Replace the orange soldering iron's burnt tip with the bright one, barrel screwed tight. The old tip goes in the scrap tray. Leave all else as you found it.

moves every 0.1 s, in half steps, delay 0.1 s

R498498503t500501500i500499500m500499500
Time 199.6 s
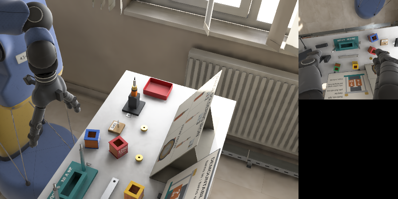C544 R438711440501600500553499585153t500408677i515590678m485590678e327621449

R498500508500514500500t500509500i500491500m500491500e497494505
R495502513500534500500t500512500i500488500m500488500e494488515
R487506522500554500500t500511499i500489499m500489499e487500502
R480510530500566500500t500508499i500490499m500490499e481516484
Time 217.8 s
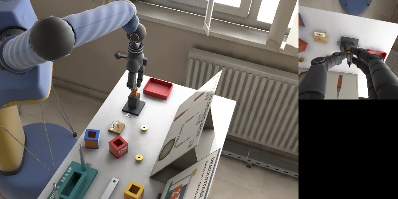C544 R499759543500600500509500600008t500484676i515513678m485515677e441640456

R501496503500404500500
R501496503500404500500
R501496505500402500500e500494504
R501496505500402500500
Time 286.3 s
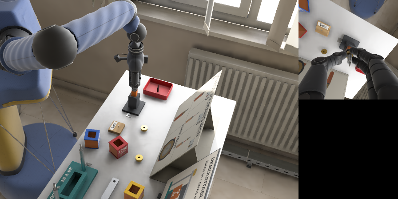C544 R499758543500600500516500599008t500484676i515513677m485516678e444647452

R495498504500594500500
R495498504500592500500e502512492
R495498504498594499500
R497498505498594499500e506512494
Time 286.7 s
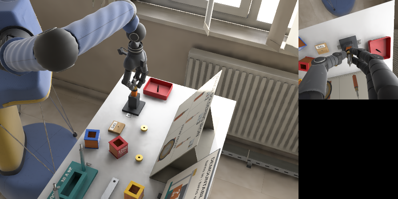C544 R498758543500600500576500565008t500484676i515513677m485516677e444648452

R497498505498594499500
R498498503500594500500e505514491
R497498505501582498500
R498498503501546498500
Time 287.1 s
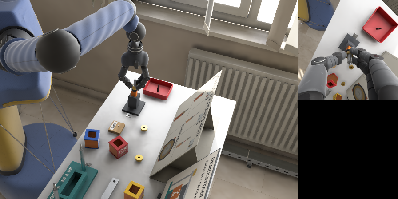C544 R498758544500600500600500499008t500484676i515513677m485516677e445649451

R498498503500514500500
hold
hold
hold
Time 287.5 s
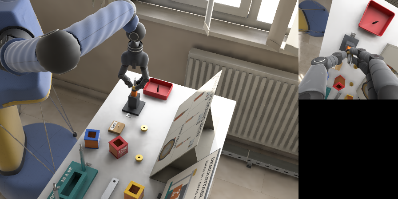C544 R498758544500600500600500497008t500484676i515513677m485516677e446649451

R499498502500498500500t500508497i500494498m500492497
R500498500500496500500t500502499i500499499m500498499e494490503
R499498502500490500500t500499500i500501500m500501500e489482507
R499498502498480499500t500498500i500503500m500503500e489484507
R498498499500452500500t500497500i500504500m500504500
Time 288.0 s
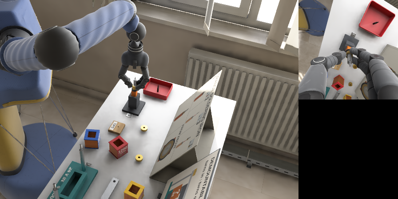C544 R499758544500600500600500503011t500482676i515514677m485517678e444645453

R498498499500426500500t500496500i500506500m500505500e497504494
R498496499500412500500t500496500i500506501e504512489
R498498499500408500500
R498498499500406500500i500503501e498504496
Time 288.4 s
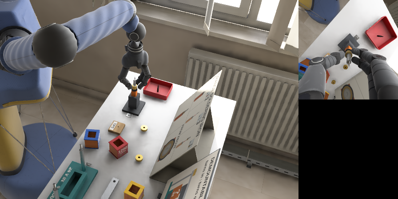C544 R499758543500600500578500562022t500477676i515520678m485522678e443645453

R497496501499406502500
R499496502499404502500
R502498501500404500500e499500497
R500498500500404500500
